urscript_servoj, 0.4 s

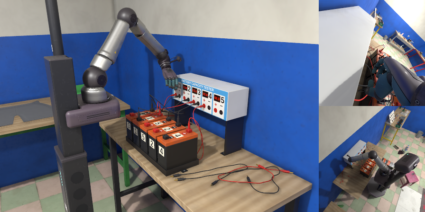R joints -15 39 4 88 -38 77 137, 535 30 1104, 2 -5 -100, -19 -98 5, 12, tips 17 28 106, 17 65 108, 7 44 74, -10 40 66, -22 39 60. Torso joints 829. Base. Camera -312 -1192 1502, 49 81 -32, 85 -53 -2
servoj([-0.2659, 0.6813, 0.0673, 1.5366, -0.6638, 1.3525, 2.3948])
rq_move(224)
set_thumb([0.017, 0.028, 0.106])
set_index([0.017, 0.065, 0.108])
set_middle([0.007, 0.044, 0.074])
set_ring([-0.010, 0.040, 0.066])
set_little([-0.022, 0.039, 0.060])
set_torso([0.829])
set_base([0.000, 0.000, 0.0000])

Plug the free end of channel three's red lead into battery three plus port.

servoj([-0.4427, 0.8193, 0.1483, 1.3840, -0.6104, 1.4364, 2.4194])
set_index([0.017, 0.065, 0.107])
set_middle([0.006, 0.043, 0.074])
set_little([-0.022, 0.040, 0.059])
